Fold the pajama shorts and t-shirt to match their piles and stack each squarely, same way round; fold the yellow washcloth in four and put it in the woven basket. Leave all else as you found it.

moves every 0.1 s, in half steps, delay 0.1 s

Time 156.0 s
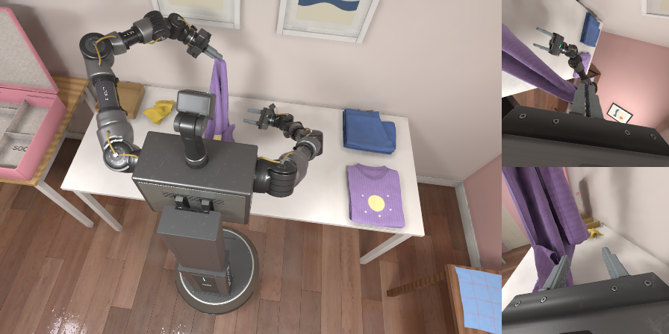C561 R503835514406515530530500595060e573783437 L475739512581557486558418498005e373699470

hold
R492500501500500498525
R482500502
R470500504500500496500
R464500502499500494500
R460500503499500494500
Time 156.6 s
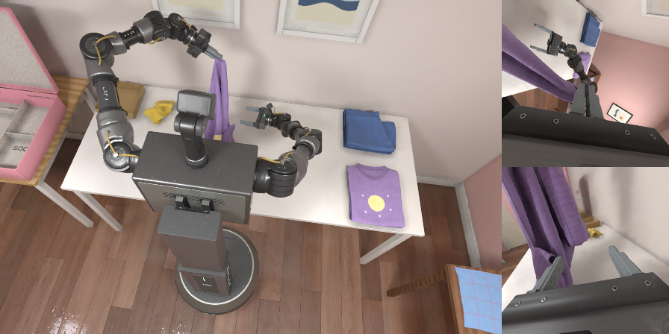C561 R499836515406516530530500595085e571782438 L475739512581557486558418498005e373699470

R460502503497500494500
R458502505498502496500
R460502505500504496500
R462504504500508496500
R460504505500512498500
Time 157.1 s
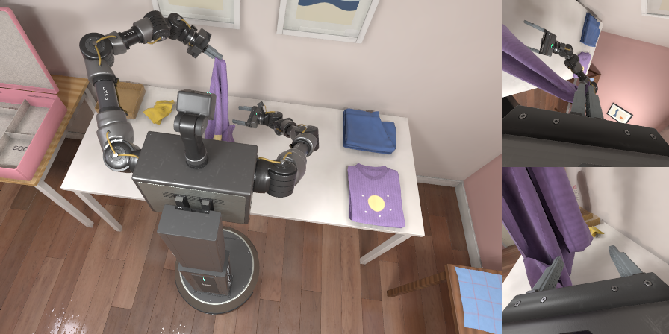C561 R489836516407520531532500595085e568781441 L475739512581557486558418498005e373699470

R460504505500514500500
R460504505500514500500
R462504506500514500500
R462504506500512500500
R468504506500510500500
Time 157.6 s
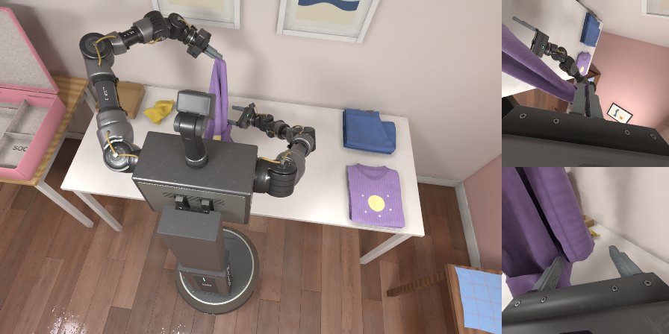C561 R479838517412521542543500590085e564783441 L475739512581557486558418498005e373699470

R476502505500508500500
R488502501
hold
hold
hold
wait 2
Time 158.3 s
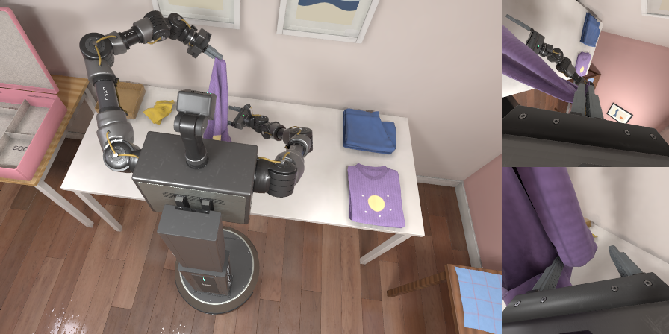C561 R475838518413521545546500589085e562785441 L475739512581557486558418498005e373699470

R500500498
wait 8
R501498494500504500500
R503498488500506500500
R502500482500510500500
R502500480500512500500
